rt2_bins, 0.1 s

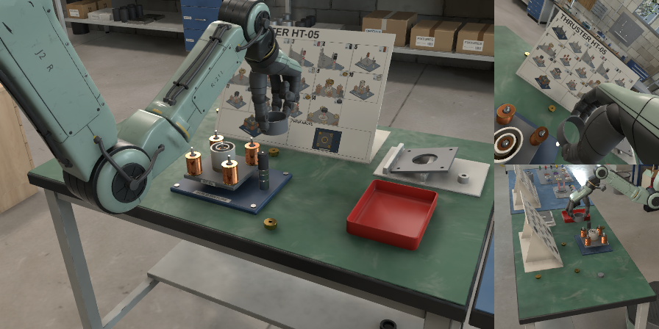R 625 77 153, 1 0 -100, 97 26 1, 54, tips 19 18 149, 31 90 150, 8 91 150, -13 51 67. Base. Camera -88 -589 565, 61 64 -47, 71 -71 -5

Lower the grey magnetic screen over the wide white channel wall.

0 113 141 129 128 128 128 169 128 128 128 128 128 128 128 128 128 128 128 128 128 128 128
